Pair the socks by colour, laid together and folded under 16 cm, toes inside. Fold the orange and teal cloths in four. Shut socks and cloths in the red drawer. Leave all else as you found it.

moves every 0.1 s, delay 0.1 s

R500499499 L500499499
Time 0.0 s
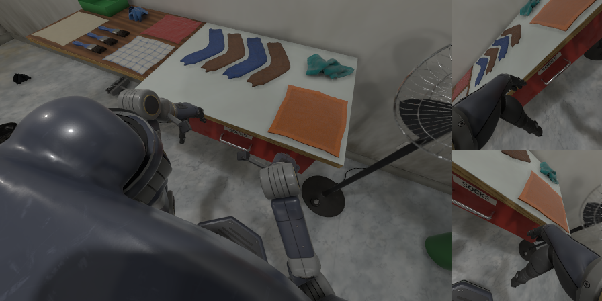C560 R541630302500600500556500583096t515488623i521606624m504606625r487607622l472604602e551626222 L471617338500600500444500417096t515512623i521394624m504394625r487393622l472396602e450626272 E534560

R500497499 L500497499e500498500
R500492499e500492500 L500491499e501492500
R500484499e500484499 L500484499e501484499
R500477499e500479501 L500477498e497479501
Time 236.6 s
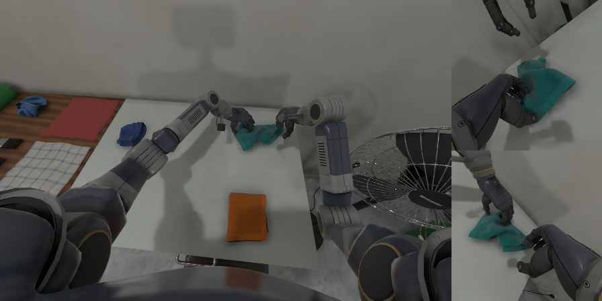C557 R555622352500600500482500598040t515519624i521574625m504575625r487575622l473577609e576617267 L519648374514599508402516485048t515486625i522422626m505422626r487422622l473420609e444598304 E505557

Li499504499m499500499
Lt500500499
hold
Lt500499500m500501500r500502500l500502500
L498504498499500502500t500496500i500502500r500505500l500505500
L497504498499500503500t501488499i500506500m500503500r500505500
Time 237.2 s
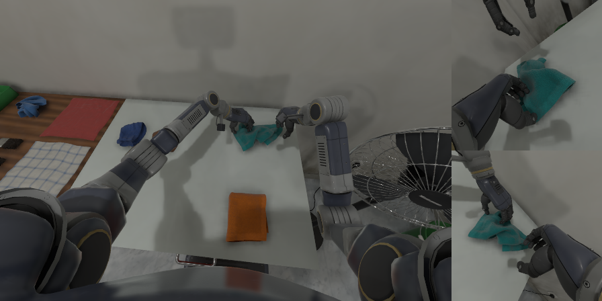C557 R555622352500600500482500598040t515519624i521574625m504575625r487575622l473577609e576617267 L519648373514599508402515484048t515485624i521423625m504423625r487422622l473421609e443598304 E505557

Lt501480497i500510499m500505499l500503500
L496504498500500503500t501479495i500513498m500507499r500503500l500503500
L495504498t501484496i500513498m501507499r500504500l500504500
L495505498t501490497i500512498m501506499r500506500l500505500
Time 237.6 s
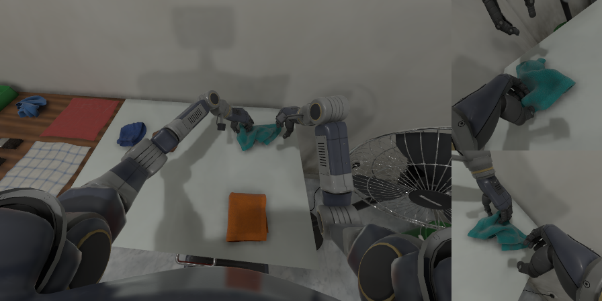C557 R555622352500600500482500598040t515519624i521574625m504575625r487575622l473577609e576617267 L518648373512599508402513484025t516467621i521427624m504428624r487427622l472426609e443598305 E505557

L495505498499500502500t501493499i500511499m500505500r500505500l500505500
L494505498t500494499i500510499m500505500r500505500l500505500
L494505498499500503500t500493498i500510498m500505500l500504500
L495506498t500492498i500511498m500505500r500504500l500504500
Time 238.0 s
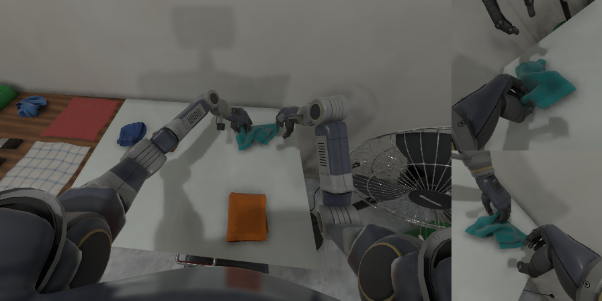C557 R555622352500600500482500598040t515519624i521574625m504575625r487575622l473577609e576617267 L517648373511599507402512484012t516460620i521433624m504433624r487434622l472432609e443598305 E505557

L495507498499500504500t501492497m500505499r500503500l500503500
L494507498499500504500t501491497i499511498m500506499r500503500l500503500
L494507498499500504500t501491497i499512497r500503500l500503500
L494508498499500505500t501490497m500506499
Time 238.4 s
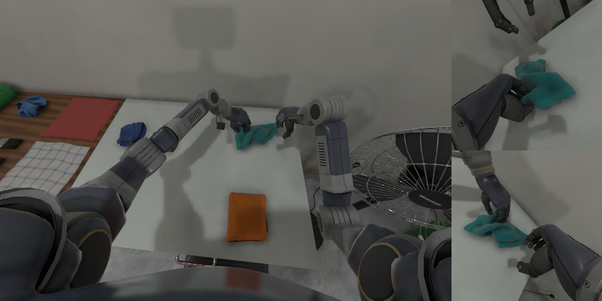C557 R555622352500600500482500598040t515519624i521574625m504575625r487575622l473577609e576618267 L517648373509599507402510484009t516459621i521435625m504436624r487438622l472436609e443597305 E505557

L494508498i500512497r500502500l500502500
L493508498499500504500t501489496m500506498r500502500
L493509498499500504500i500513497l500502500
L493509498499500504500t501488496m500507498
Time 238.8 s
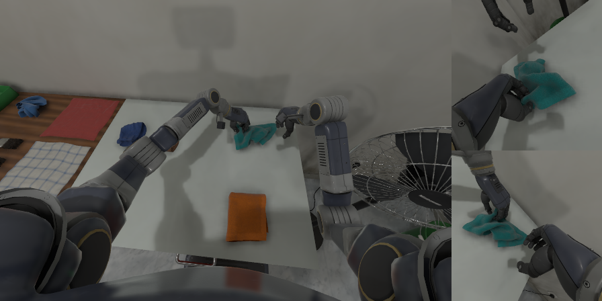C557 R555622352500600500482500598040t515519624i521574625m504575625r487575622l473577609e576618267 L516648373505600506402506484008t516460621i521436625m504437625r487441622l472439609e443596306 E505557

L493509497t501488495r500501500
L492509497t501487495i500513496
Lm501507498r500502500l501501500
hold
